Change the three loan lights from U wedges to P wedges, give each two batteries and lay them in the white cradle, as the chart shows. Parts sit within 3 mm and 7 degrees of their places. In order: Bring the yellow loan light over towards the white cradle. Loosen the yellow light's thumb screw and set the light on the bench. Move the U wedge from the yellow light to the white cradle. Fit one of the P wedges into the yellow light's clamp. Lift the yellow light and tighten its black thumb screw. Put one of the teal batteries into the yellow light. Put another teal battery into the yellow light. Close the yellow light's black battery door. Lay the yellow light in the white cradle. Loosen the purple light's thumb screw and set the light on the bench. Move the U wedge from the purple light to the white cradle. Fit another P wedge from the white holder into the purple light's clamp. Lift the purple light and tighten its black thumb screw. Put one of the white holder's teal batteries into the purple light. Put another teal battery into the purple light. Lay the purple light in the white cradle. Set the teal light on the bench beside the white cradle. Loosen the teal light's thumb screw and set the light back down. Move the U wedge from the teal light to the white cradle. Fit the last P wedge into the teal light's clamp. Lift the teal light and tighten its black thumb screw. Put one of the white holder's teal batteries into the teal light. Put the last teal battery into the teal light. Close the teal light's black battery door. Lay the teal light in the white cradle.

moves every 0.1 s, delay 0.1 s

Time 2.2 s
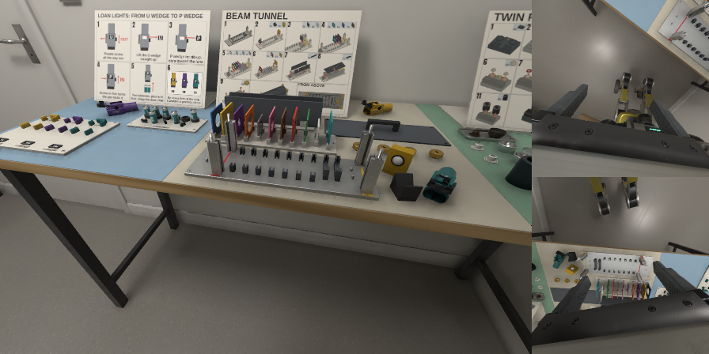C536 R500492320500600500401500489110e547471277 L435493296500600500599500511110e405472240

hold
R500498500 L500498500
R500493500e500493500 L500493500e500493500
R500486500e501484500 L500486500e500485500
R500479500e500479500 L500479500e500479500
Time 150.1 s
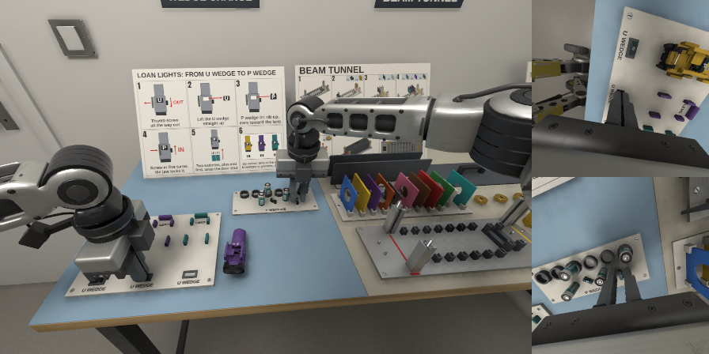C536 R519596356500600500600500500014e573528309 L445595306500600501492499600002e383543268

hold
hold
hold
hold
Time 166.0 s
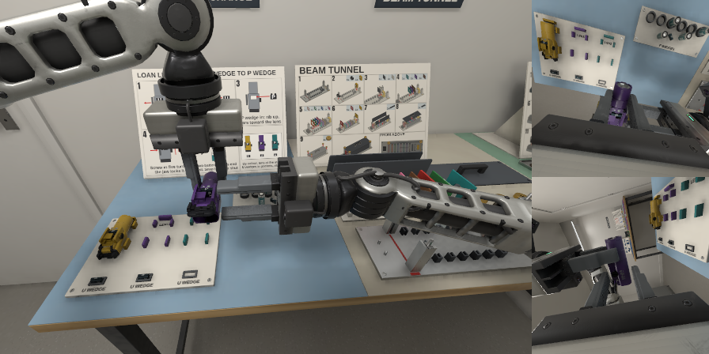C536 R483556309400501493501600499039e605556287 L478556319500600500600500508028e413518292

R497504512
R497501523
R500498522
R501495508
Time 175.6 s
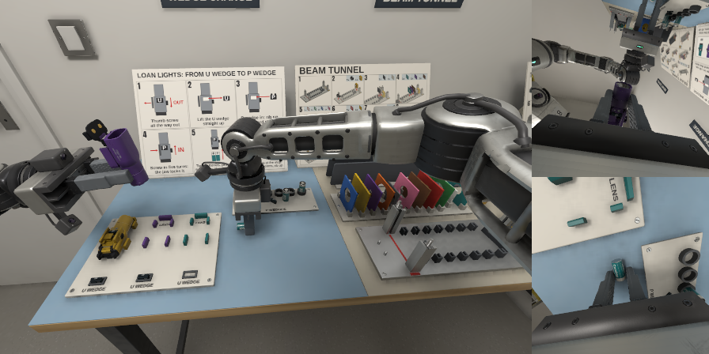C536 R491599336500600500492500600022e557531312 L448550324599489508492500600028e379562249

R489499499
R486500498
R487500498
R493501500
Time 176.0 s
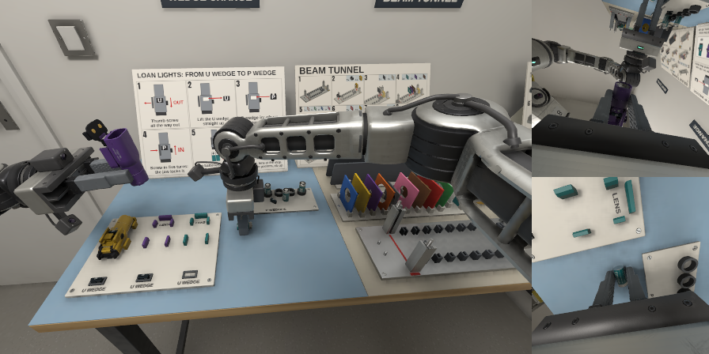C536 R486599335500600500492500600022e552531312 L448550324599489508492500600028e379562249

R498502500
R500502500
R500501500500500500478
hold
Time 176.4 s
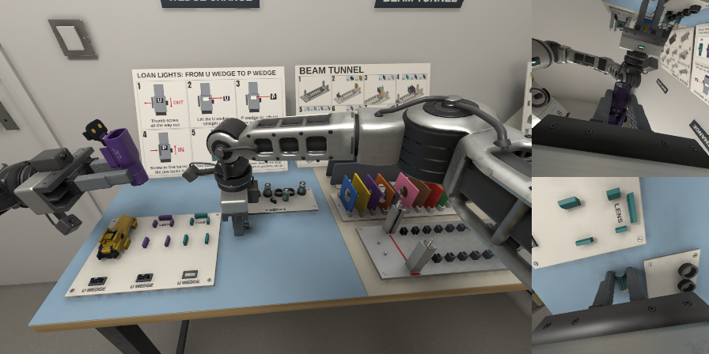C536 R485599335500600500492500600022e552532312 L448550324599489508492500600028e379562249

hold
hold
R500499500
R500488500
R499473499500500501500
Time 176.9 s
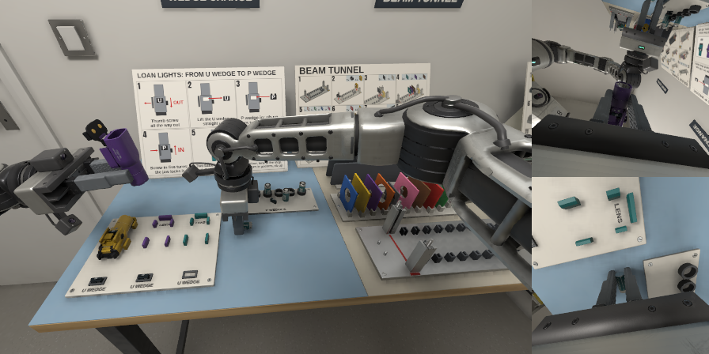C536 R485599335500600500492500600015e552531312 L448550324599489508492500600028e379562249

R494460496500500505500
R488454491499500510500e511479498
R481453486499500516500
R477454483498500520500
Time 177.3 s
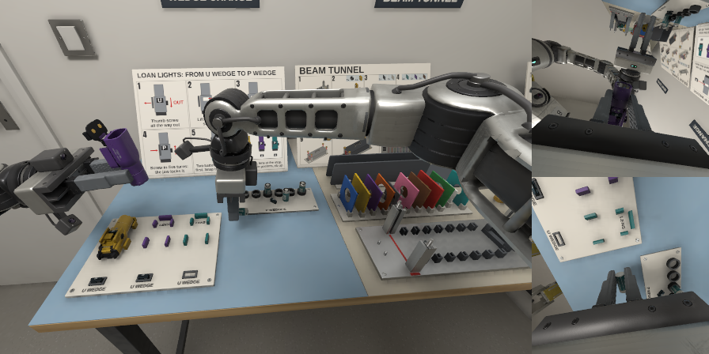C536 R481582333490599499492500600015e557523311 L448550324599489508492500600028e379562249

R475455482498500522500
R474455481498500523500
R474455481498500523500
R474454481497500523500
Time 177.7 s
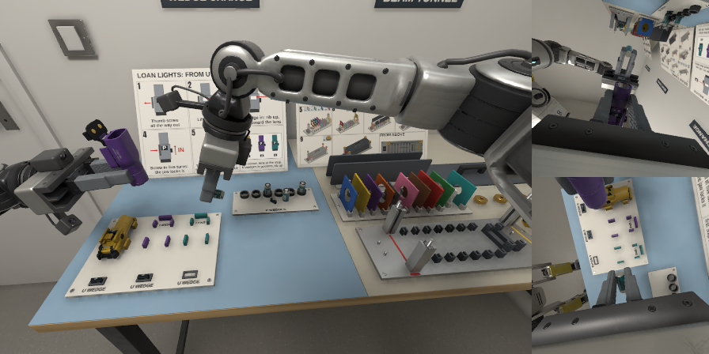C536 R470562325458591497492499600015e564521310 L448550324599489508492500600028e379562249

R474454481498500523500
R475454481498499523500
R475453481498499523500
R475453482498500523500
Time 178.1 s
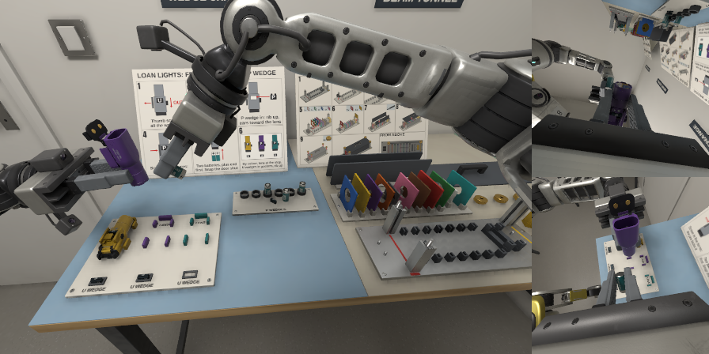C536 R460542317431572495492500600015e566522310 L448550324599489508492500600028e379562249

R474456484498500522500
R473463487498500519500e493500501
R475482495499500512500
R479500501500500505500
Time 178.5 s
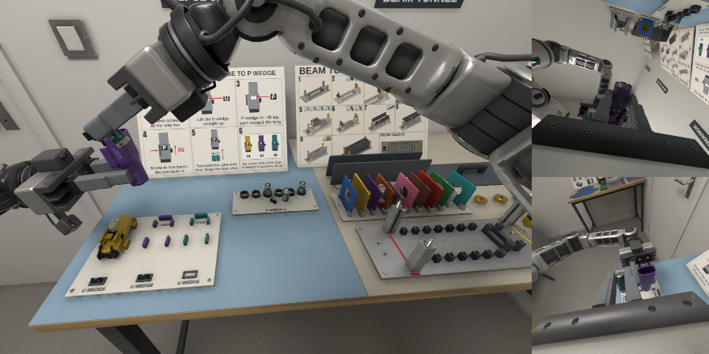C536 R450526311414551493492500600015e565523310 L448550324599489508492500600028e379562249

R487506503
hold
R500501501
hold
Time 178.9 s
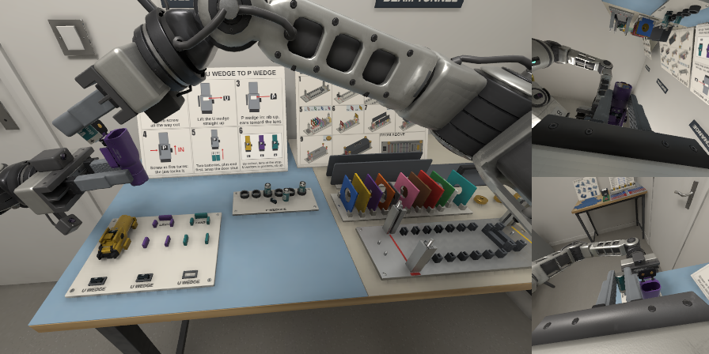C536 R444526312412547493492500600015e561524311 L448550324599489508492500600028e379562249

hold
hold
hold
R499500507
R498501514499499501500
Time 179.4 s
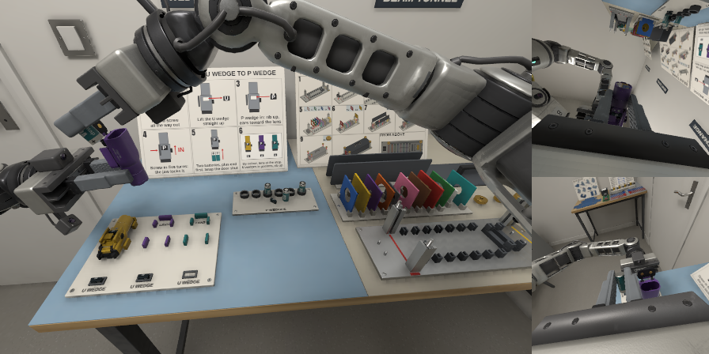C536 R444527312412547493492500600015e560524311 L448550324599489508492500600028e379562249

R498502518
R498502518
R498502514
R498503510
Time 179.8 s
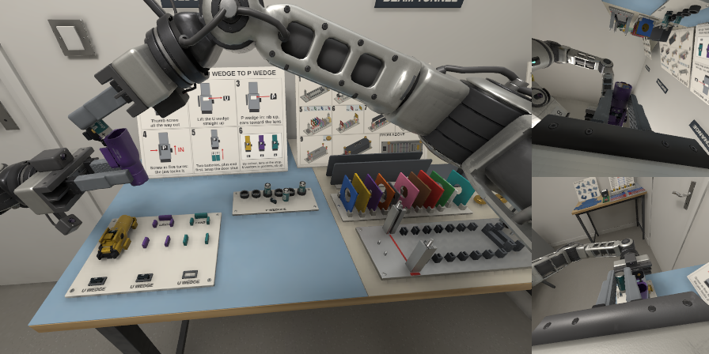C536 R443527319412546492491501600015e558527311 L448550324599489508492500600028e379562249

R499504506
R500505502
R500504500
hold
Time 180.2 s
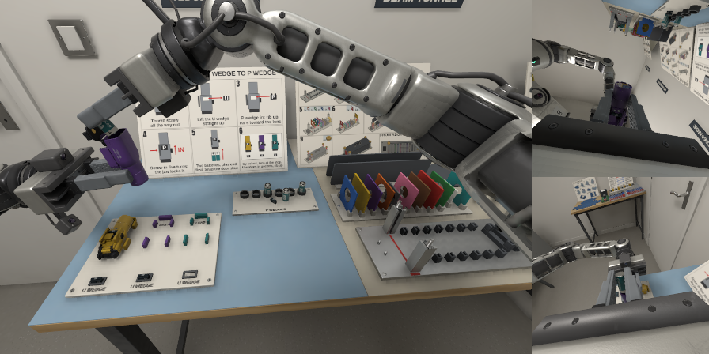C536 R443529321412546492491501600015e558528312 L448550324599489508492500600028e379562249

R498501500500500501500
R497501500500500503500
R499500500499500509500
R502499500498500515500
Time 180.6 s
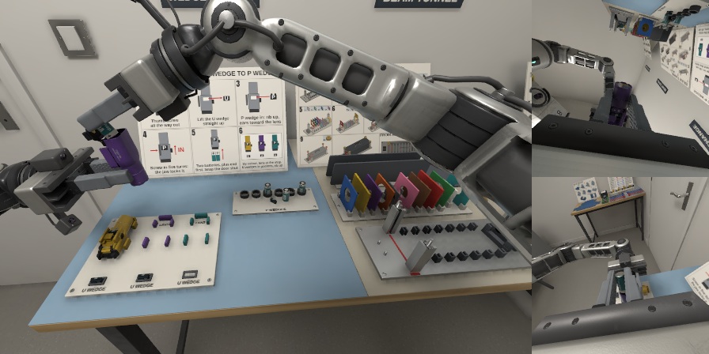C536 R442529321410543492491500600015e559531312 L448550324599489508492500600028e379562249

R504500500498500518500
R504500500499500517500
R504501500499500515500
R504501500499500512500
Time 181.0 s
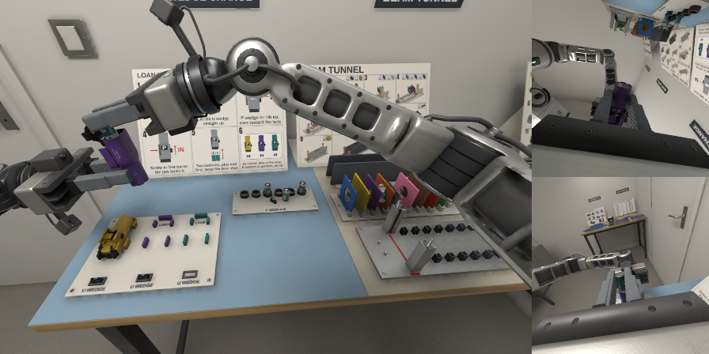C536 R444529322402520491491500600015e563545310 L448550324599489508492500600028e379562249

R503502500499500507500
R501502500
hold
R500501500
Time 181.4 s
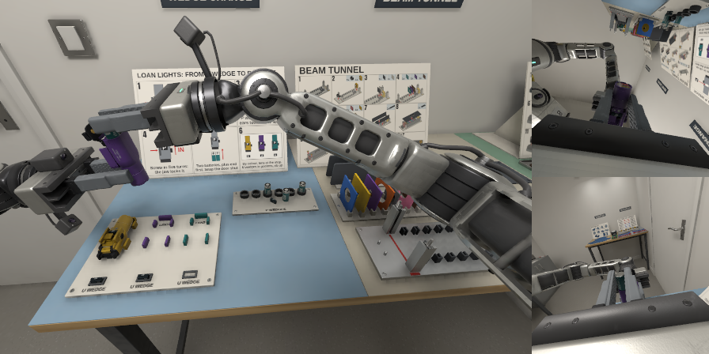C536 R444530322401511491491500600015e564549309 L448550324599489508492500600028e379562249

hold
hold
R500503500500500499500
R500505500500500498500
R500505500
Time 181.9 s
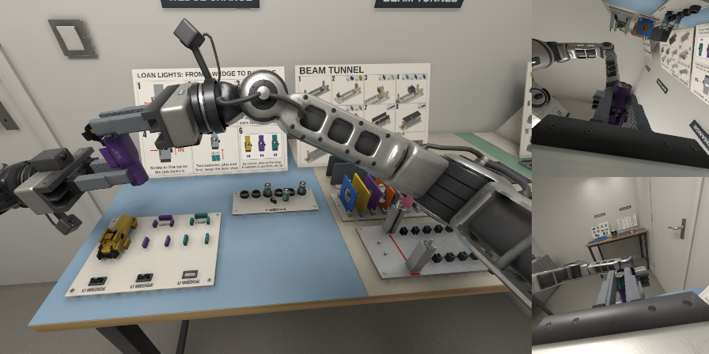C536 R444531322401512491491501600015e564549310 L448550324599489508492500600028e379562249

R500505500
hold
R500501500500500500510
R500500500500500500507
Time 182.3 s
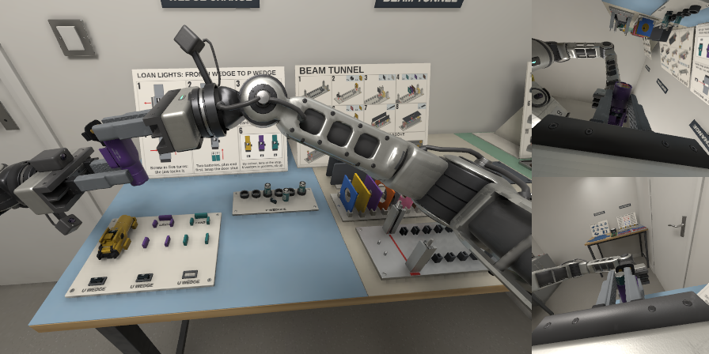C536 R444533322401513491491501600020e564550309 L448550324599489508492500600028e379562249

hold
hold
hold
hold
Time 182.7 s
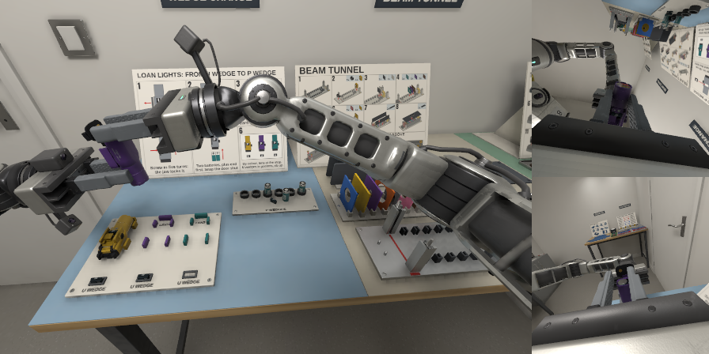C536 R444533322401513491491501600025e564550309 L448550324599489508492500600028e379562249

R501498500500500499500
R503489500501500492500
R507481501502500484500
R520483504503500475500
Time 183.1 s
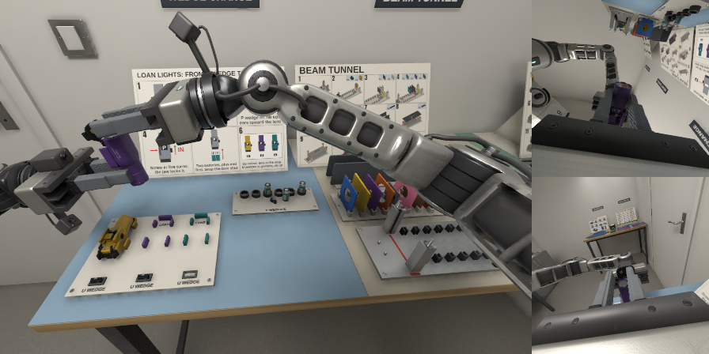C536 R446528322403524491491500600022e564541311 L448550324599489508492500600028e379562249

R534494509503500469500
R540512518502500470500
R537530525502500474503
R535541530502500476500
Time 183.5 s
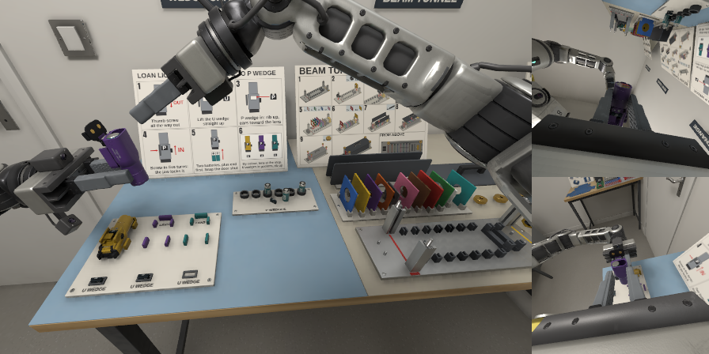C536 R461533329422562493492501600025e567525310 L448550324599489508492500600028e379562249

R534541530502500477500
R534540529502500477500
R534540529502500477500
R535540529502500477500
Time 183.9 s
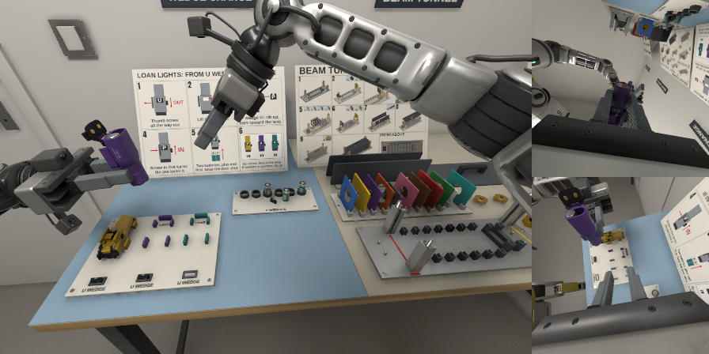C536 R474548340443582495492501600025e566524310 L448550324599489508492500600028e379562249

R535539529502500477500
R535538529503500477500
R535538530503500477500
R535538530503500477500
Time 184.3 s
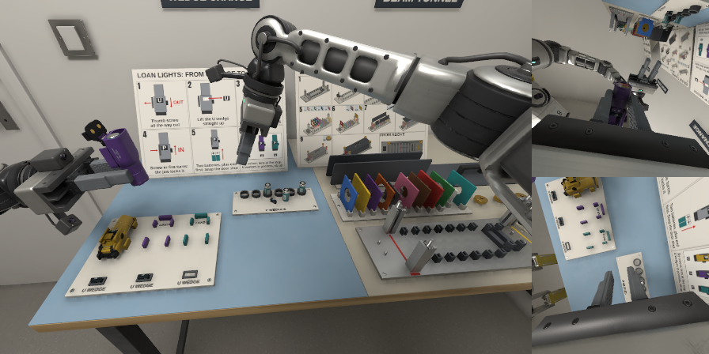C536 R489565352473596497492500600025e561523311 L448550324599489508492500600028e379562249

R533537527502500479500
R523533518502500486500
R511528509501501493500
R503517504501500497500
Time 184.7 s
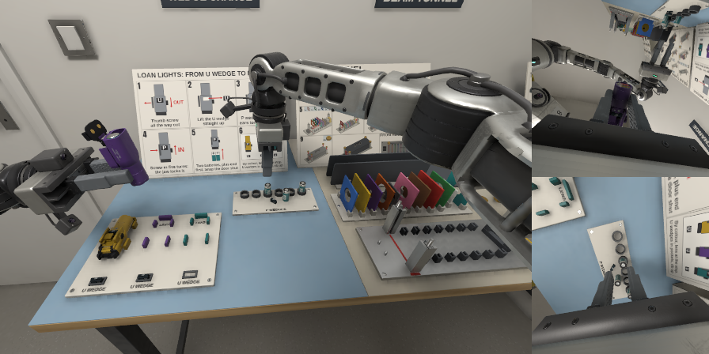C536 R501581362499600499492500600025e553527311 L448550324599489508492500600028e379562249

hold
R500500500
hold
hold
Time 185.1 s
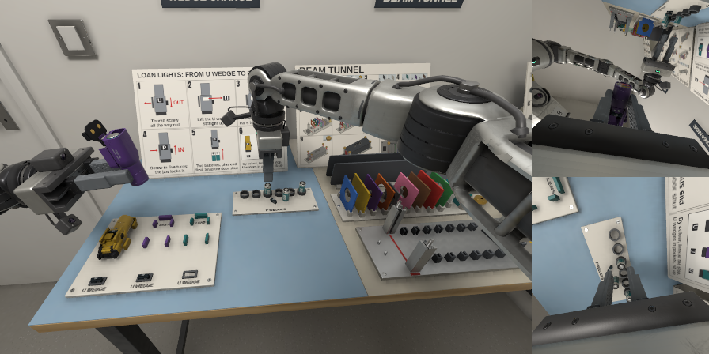C536 R501582362500600500492500600025e552528312 L448550324599489508492500600028e379562249

hold
R500511500
R500522501
R501524501
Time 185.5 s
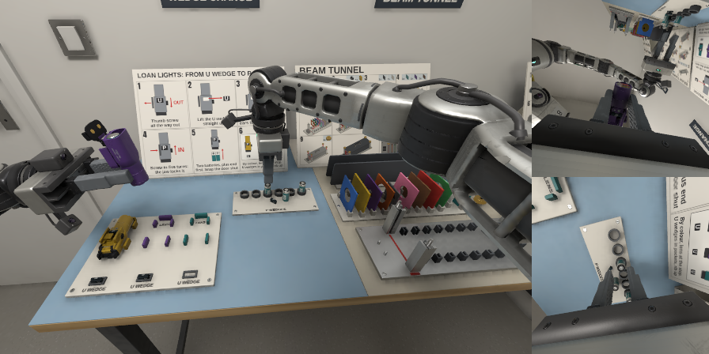C536 R501587363500600500492500600025e552530312 L448550324599489508492500600028e379562249

R500517500
R500509499
hold
hold
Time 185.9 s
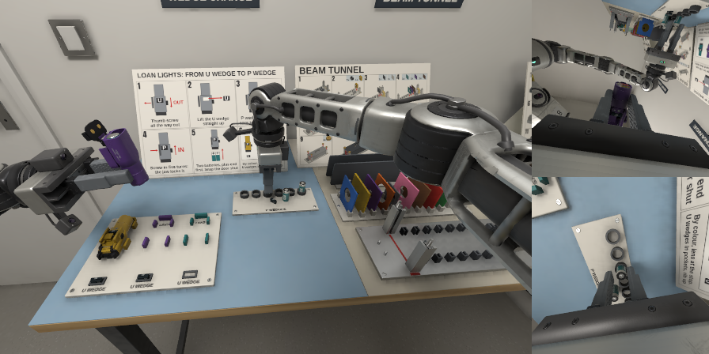C536 R501592362500600500492500600025e552532312 L448550324599489508492500600028e379562249

R500500500500500500489
hold
R500500500
hold
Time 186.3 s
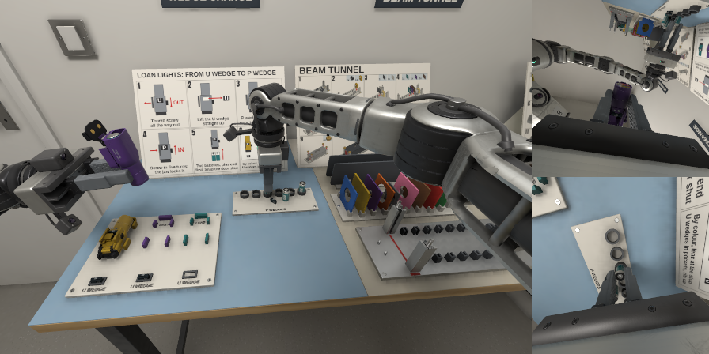C536 R501592363500600500492500600016e552532312 L448550324599489508492500600028e379562249

hold
R500488500
R498478498
R490476487500500504500
R481483475499500507500
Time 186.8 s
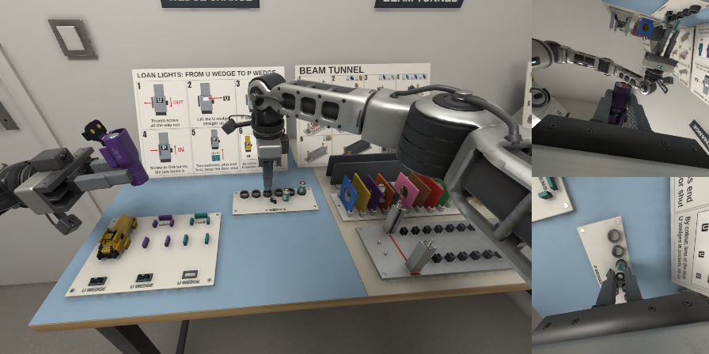C536 R499585360498600500492500600016e554529312 L448550324599489508492500600028e379562249

R474492466499500509500
R470499462499500510500
R469502460499500511500e511501500
R470503462498500511500e507502500
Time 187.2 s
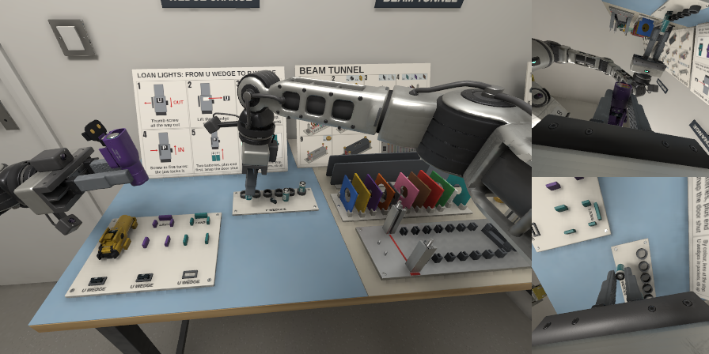C536 R487583345484599499492499600016e560529311 L448550324599489508492500600028e379562249

R476502469499500509500e506506500
R482501477499500506500e503506500
R490500488e500503500
R496500496499500501500
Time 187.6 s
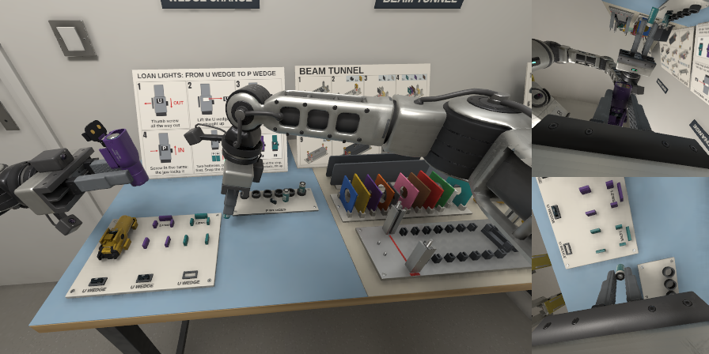C536 R479584335475597498492500600016e561531312 L448551324599489508492500600028e379562249

hold
R501501500
R501502500500500502500
R504509501500500508500
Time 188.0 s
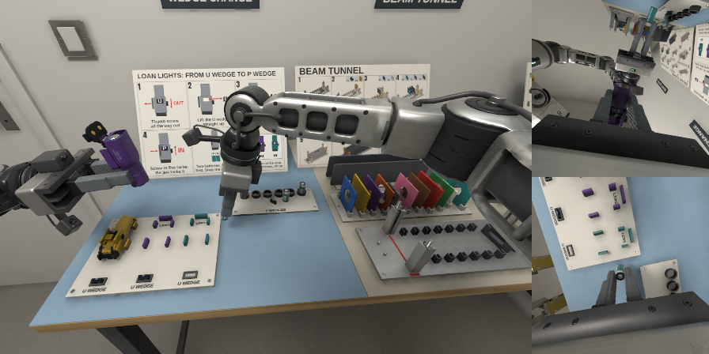C536 R479584335474597498492500600016e561531311 L448551324599489508492500600028e379562249

R509517501499500515500
R511520501498500517500
R510518501499500516500
R509514501500500508500
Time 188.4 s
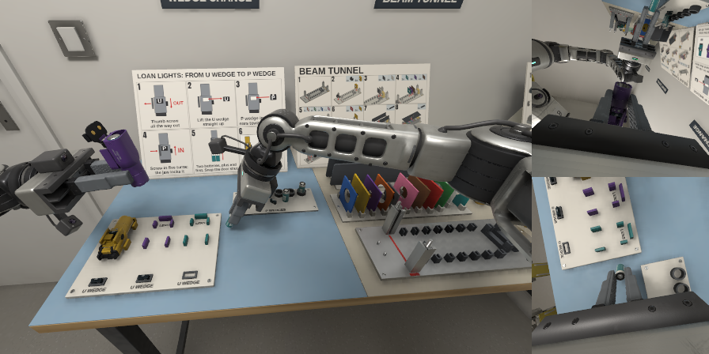C536 R483591335455589496492500600016e572539309 L448551324599489508492500600028e379562249

R509510501500500499500
R509508501500500492500
R510510500501500487500
R510511500501500482500
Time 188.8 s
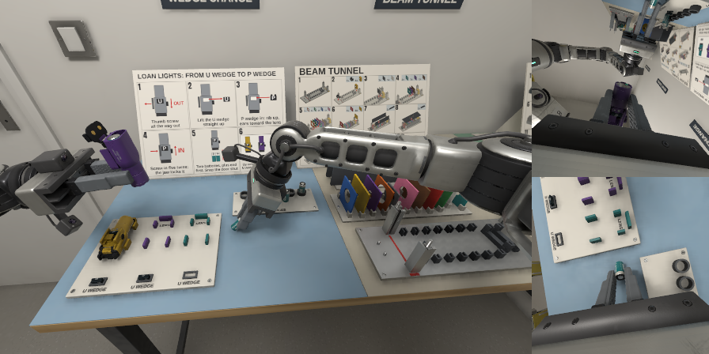C536 R487595336460592497492500600016e575541309 L448551324599489508492500600028e379562249

R509511500501500479500
R507508501502500478500
R505506501502500479500
R503504500501500483500
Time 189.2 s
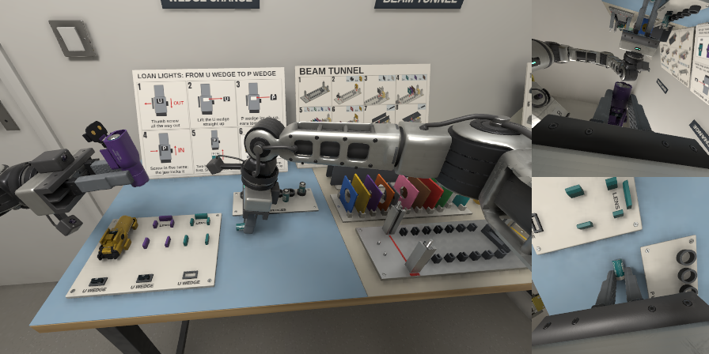C536 R490598336485599499492500600016e567537311 L448551324599489508492500600028e379562249

R502503500501500488506
hold
R501502500500500498500
hold
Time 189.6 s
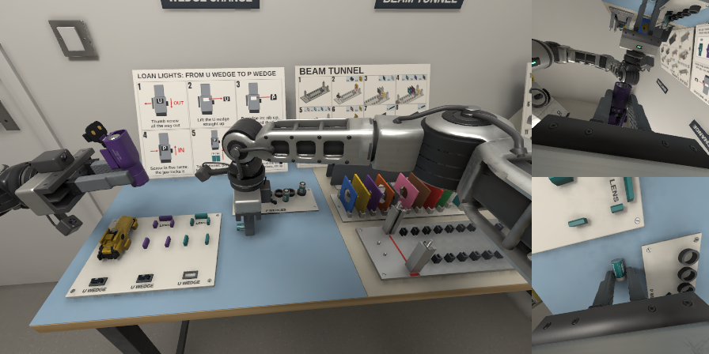C536 R491599336500600500492500600022e558535312 L448551324599489508492500600028e379562249

R498499500
R494499499
R489499499
R487500499
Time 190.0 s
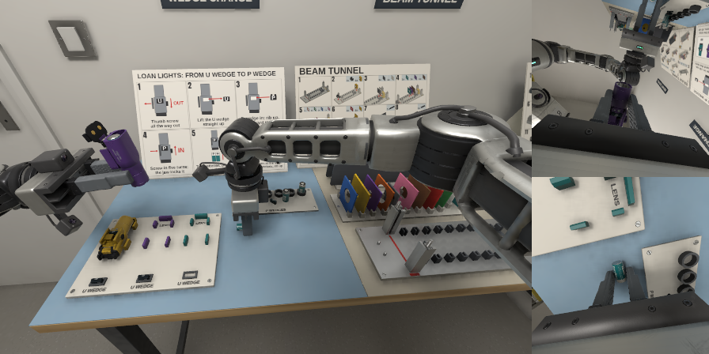C536 R488599336500600500492500600022e556535312 L448551324599489508492500600028e379562249

R487501499
R492502499
R497502499
hold
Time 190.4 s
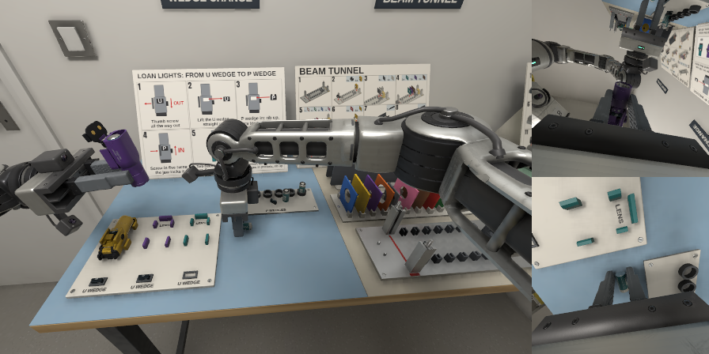C536 R485600335500600500492500600022e552535312 L448551324599489508492500600028e379562249

R501501500500500500478
hold
hold
R500501500
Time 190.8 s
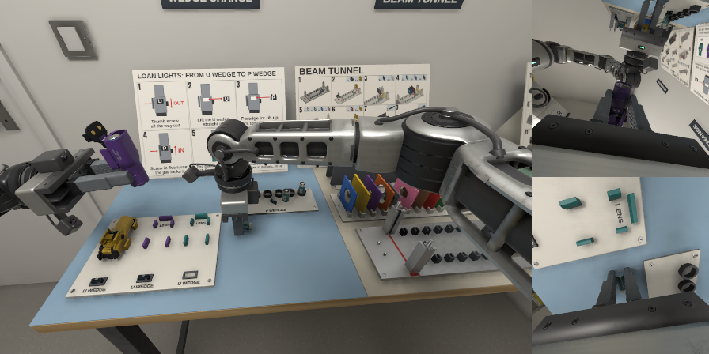C536 R485600335500600500492500600015e552535312 L448551324599489508492500600028e379562249

R500499500
R500488500
R499473500500500501500
R494460496500500505500e507478499
R488454491499500510500
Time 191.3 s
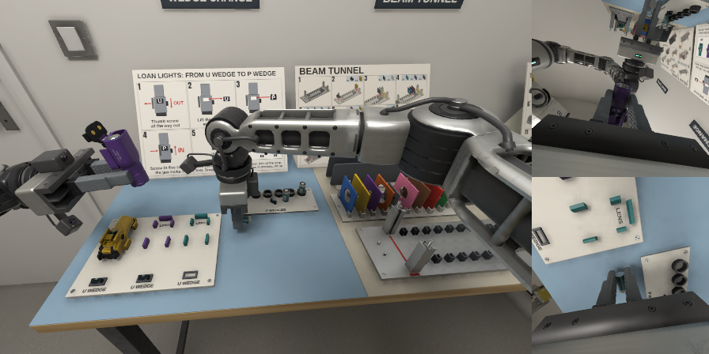C536 R484589335497600500492500600015e554529312 L448551324599489508492500600028e379562249

R481453486498500516500
R477454483498500520500
R475455482498500522500
R474454482498499522500
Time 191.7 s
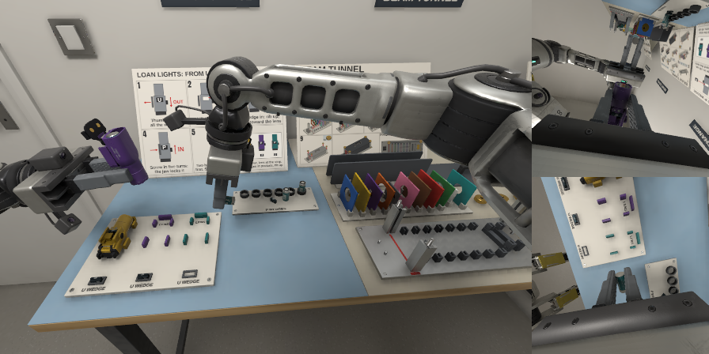C536 R475569328470595498492500600015e560524311 L448550324599489508492500600028e379561249

R473455481498499523500
R474454481498500523500
R475454481497500522500
R475453481497499522500
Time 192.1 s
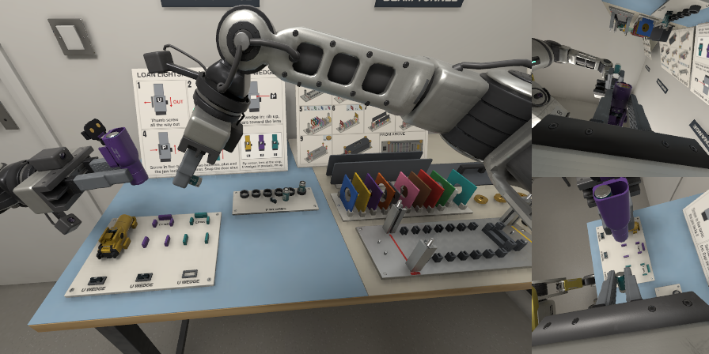C536 R464549320441581495491500600015e564524311 L448550324599489508492500600028e379561249

R475453481498499523500
R475453482498500523500
R474457484498500521500
R472464486498499519500
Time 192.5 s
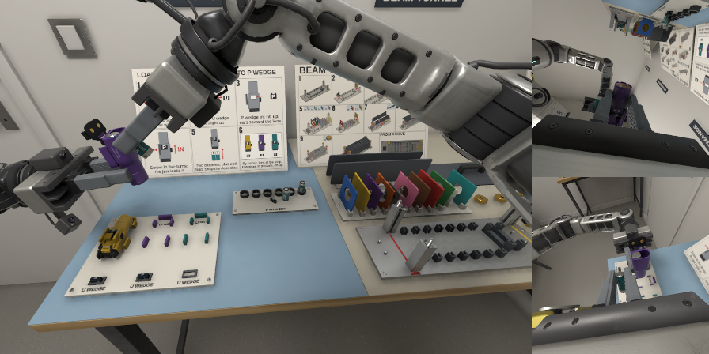C536 R453529312418557492491500600015e564526311 L448550324599489508492500600028e379561249

R474482494499499512500
R479500501500500505500
R488506503
R496503502
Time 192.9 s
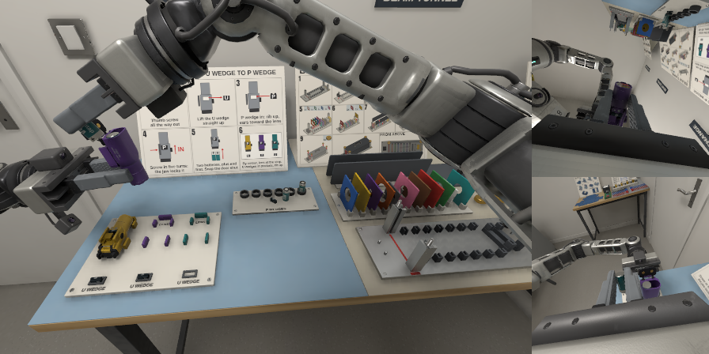C536 R444526311413548491490500600015e559527311 L448550324599489508492500600028e379561249

hold
R500501500
hold
hold
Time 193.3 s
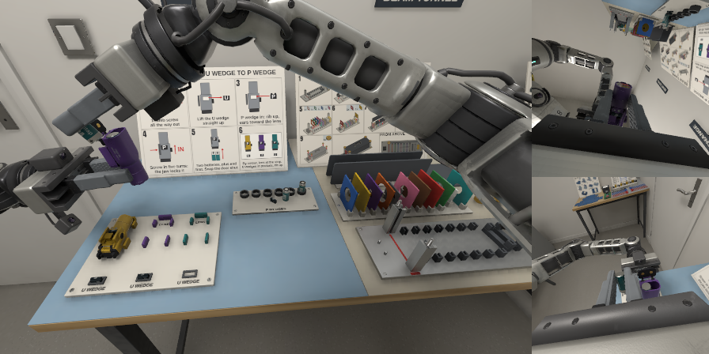C536 R444526312413548492490500600015e558527311 L448550324599489508492500600028e379561249

hold
R499500510
R497501521
R496502526499501500500
R496503525
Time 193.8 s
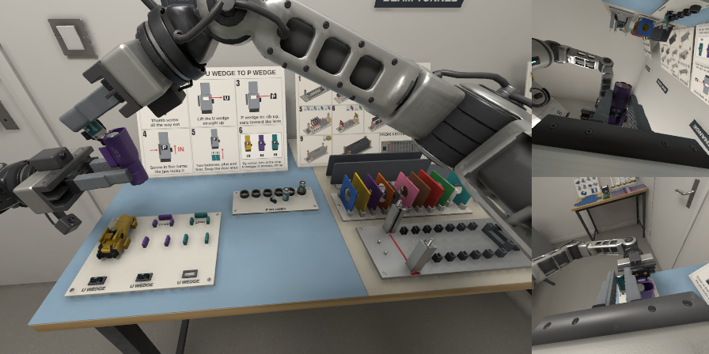C536 R443526316413548492490500600015e557528312 L448550324599489508492500600028e379561249

R497503521
R498503515
R499504509
R500505503
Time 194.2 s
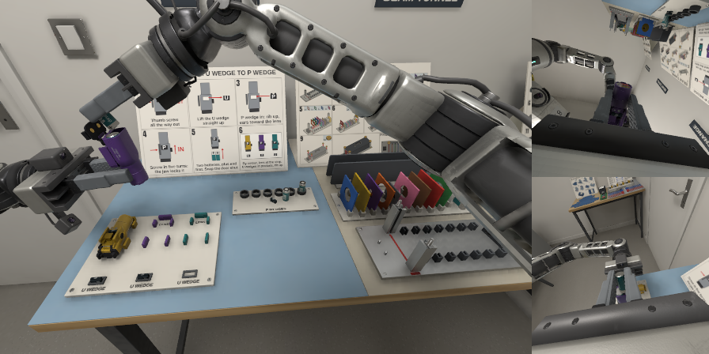C536 R442528325413548492491501600015e554530312 L448550324599489508492500600028e379561249

R500504500
R499502500
R498501500500500501500
R497501499500500503500
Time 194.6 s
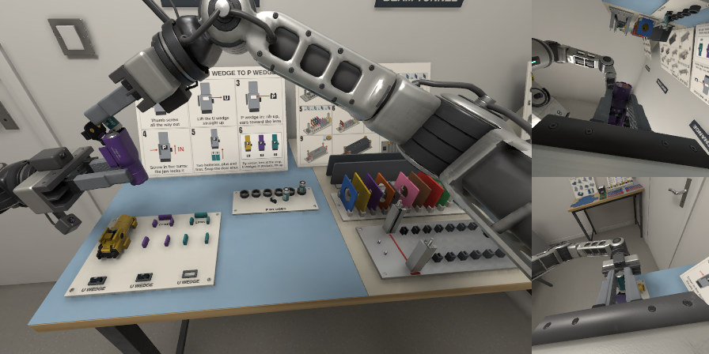C536 R442529326413548492491500600015e554531312 L448550324599489508492500600028e379561249

R499500499499500509500
R502500500498500515500
R504500500498500518500
R504500500498500517500
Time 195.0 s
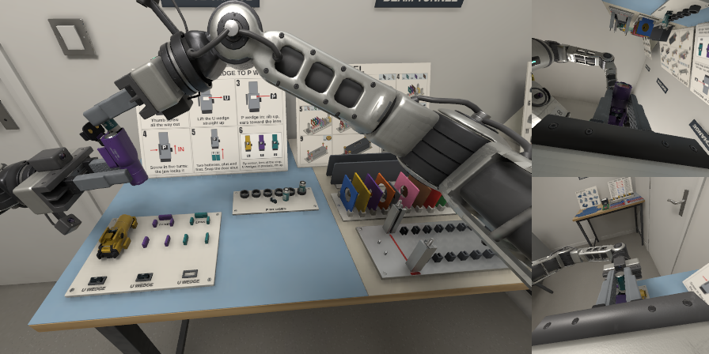C536 R442529326407537492491500600015e556537312 L448550324599489508492500600028e379561249

R504500500499500515500
R504501500499500512500
R503502501499500507500
R501502500500500503500
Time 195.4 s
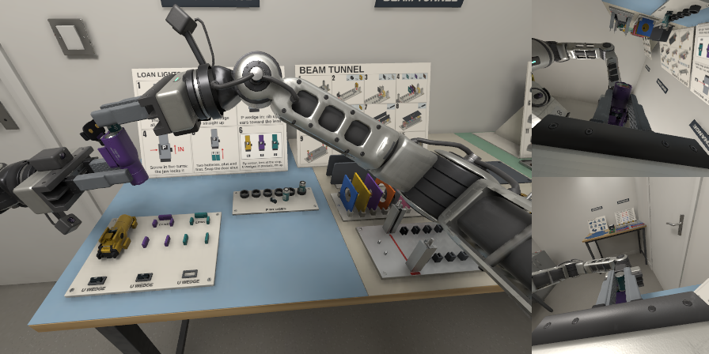C536 R444530326401515491491501600015e561551309 L448550324599489508492500600028e379561249

R500501500
hold
hold
hold
